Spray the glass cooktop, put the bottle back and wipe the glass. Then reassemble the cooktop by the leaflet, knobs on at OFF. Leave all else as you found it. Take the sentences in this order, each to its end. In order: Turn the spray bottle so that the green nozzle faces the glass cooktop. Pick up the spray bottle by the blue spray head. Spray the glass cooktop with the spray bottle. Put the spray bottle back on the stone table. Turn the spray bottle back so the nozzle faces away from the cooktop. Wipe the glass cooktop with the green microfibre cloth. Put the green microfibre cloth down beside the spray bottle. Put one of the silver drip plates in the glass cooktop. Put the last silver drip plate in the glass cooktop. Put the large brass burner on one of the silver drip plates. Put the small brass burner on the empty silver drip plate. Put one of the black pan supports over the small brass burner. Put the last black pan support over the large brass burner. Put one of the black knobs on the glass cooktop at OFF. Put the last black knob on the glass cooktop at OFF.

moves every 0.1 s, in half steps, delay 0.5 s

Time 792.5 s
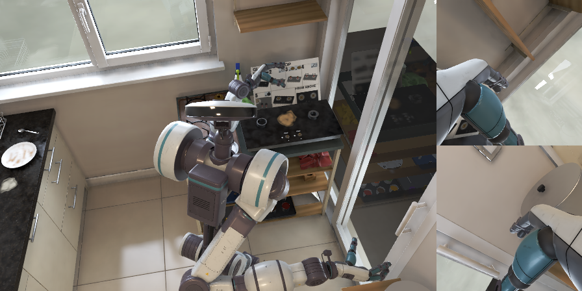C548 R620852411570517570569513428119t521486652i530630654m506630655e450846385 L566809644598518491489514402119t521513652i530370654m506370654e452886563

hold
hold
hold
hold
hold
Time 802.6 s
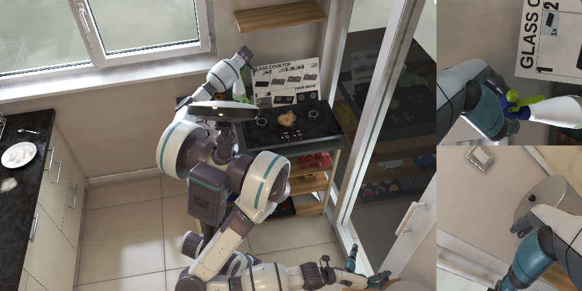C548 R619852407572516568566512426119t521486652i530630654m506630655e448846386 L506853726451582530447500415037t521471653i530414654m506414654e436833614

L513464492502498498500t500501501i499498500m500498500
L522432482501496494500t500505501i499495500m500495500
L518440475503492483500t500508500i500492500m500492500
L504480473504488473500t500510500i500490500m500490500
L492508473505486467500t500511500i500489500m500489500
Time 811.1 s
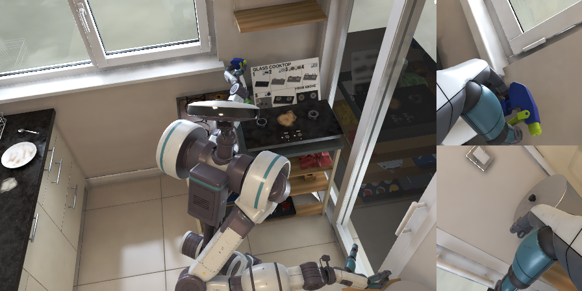C548 R619851407572516568566512426119t521486652i530630654m506630655e448846386 L505850726549500587585479452053t521484654i530414655m506409654e456883568

L485472395502478526500e459514482
L487482393504478526500e482522462
L490486388504478526500e491524455
L488494386502476528500t500493500e490524451
L484496387504476528500e488524451
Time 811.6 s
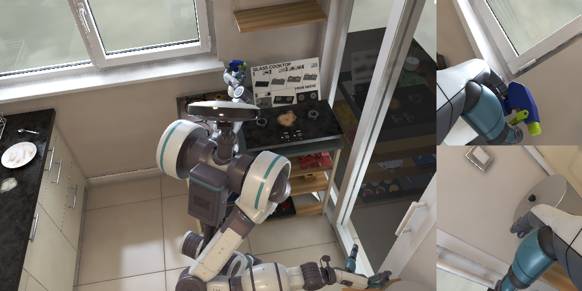C548 R619852407572516568566513426119t521486652i530630654m506630655e448846386 L501839704533507594594496467053t522485653i530413655m506409655e444887564

L484500387504478526500e474518464
L485500389502478526500e469514468
L485498389502476528500e474512464
L487504389502476528500t497493499e481516454
L487512393504478526500e480518452
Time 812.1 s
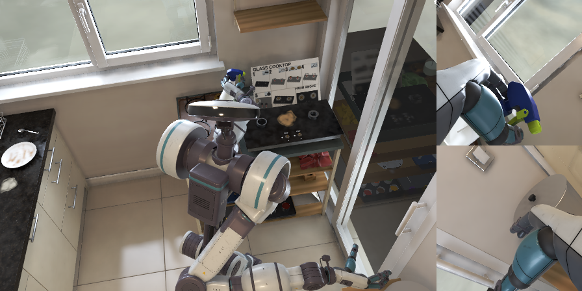C548 R619852407572516568566513426119t521486652i530630654m506630655e448846386 L498836678514510598597517484053t523485653i530413655m506409655e441891555

L488516401504478526500e480516452
L492518410502480526500e481512456
L500518421502482524500e488510461
L520520444500486524500e503506477
L542518469498490525500t496494499
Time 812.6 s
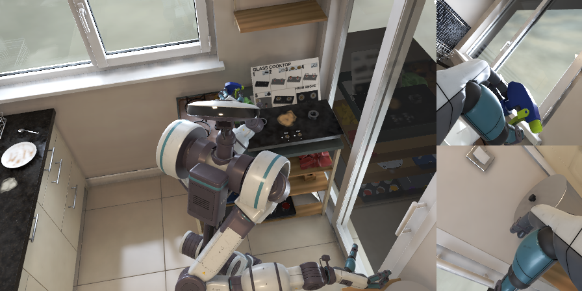C548 R619851407572517568566512426119t521486652i530630654m506630655e448846386 L492837649493509599592539503053t524485653i529414655m506410655e435896544

L564514498496494525500
L580514518494498523500e545492527
L586512529494500523500e542486546
L579512526494502523500e539486540
L549508517494502515500e525494520
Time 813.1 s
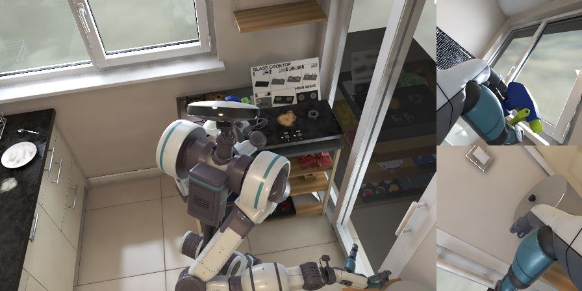C548 R619852407572516568566512426119t521486652i530630654m506630655e448846386 L491841627476505597581557518052t523485653i529414654m506410654e432899534

Lt499493500e507498507
hold
L498496498
hold
L500500500499500504500
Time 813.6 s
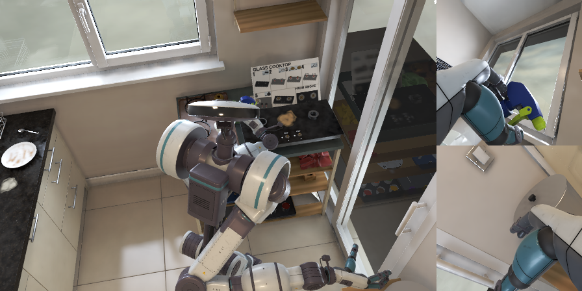C548 R619852407572517568566512426119t521486652i530630654m506630655e448846386 L511845631472503596567572517052t523485653i529414654m506411654e443897541

hold
hold
hold
Lt497490499i501505499m500501499
Lt497487499i500507499m500502499
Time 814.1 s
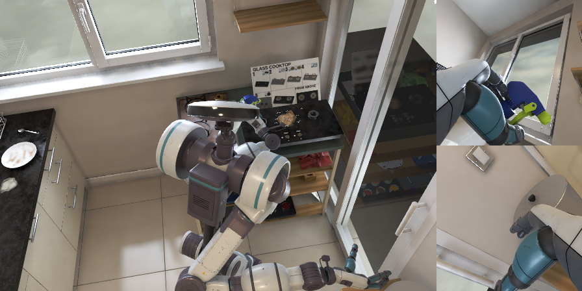C548 R619851407572516568566512426119t521486652i530630654m506630655e448846386 L513845631473504596566573516051t525485653i529415654m506411654e444897542

hold
Lt498485499i500509499m500504500
Li501509498m500504500
hold
hold
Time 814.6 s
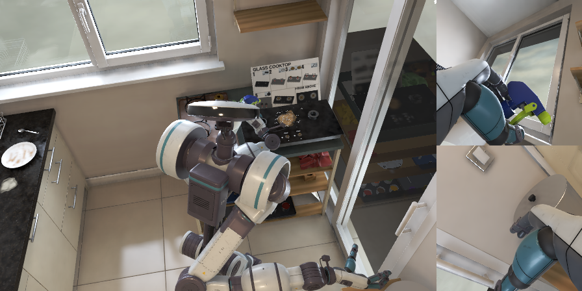C548 R619852407572516568566512426119t521486652i530630654m506630655e448846386 L513845631472504596565574516050t525484653i529416654m506412654e444897542

hold
hold
hold
hold
hold
